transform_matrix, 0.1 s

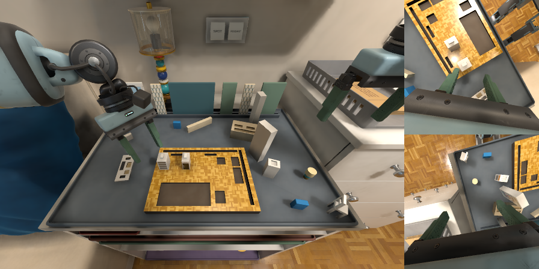R 474 -320 200, 0 0 -100, 0 100 0, 110. L 460 140 97, -24 -28 -93, -74 68 -1, 56. Base. Head 0 45. Camera 223 0 391, 71 0 -71, 0 -100 0
right matrix: -1.000 0.000 0.001 0.474 0.000 1.000 0.001 -0.320 -0.001 0.001 -1.000 0.200; gripper: 0.110
left matrix: -0.631 -0.737 -0.241 0.460 -0.684 0.676 -0.276 0.140 0.367 -0.009 -0.930 0.097; gripper: 0.056
base: 0.000 0.000 0.000
head: 0.000 0.787

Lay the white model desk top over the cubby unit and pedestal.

right matrix: -1.000 0.000 0.000 0.473 0.000 1.000 0.001 -0.320 0.000 0.001 -1.000 0.200
left matrix: -0.855 -0.461 -0.238 0.462 -0.441 0.888 -0.133 0.183 0.273 -0.009 -0.962 0.086
